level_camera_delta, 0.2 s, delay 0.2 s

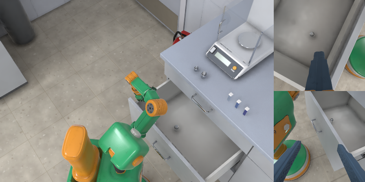R 103 1250 320, -15 66 74, 98 1 18, 80. L 0 1348 754, 40 90 -15, -38 2 -92, 0. Camera 1627, -5 84 53, 100 6 0

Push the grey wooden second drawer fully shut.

R500500499500500500500 L420488458501491504500
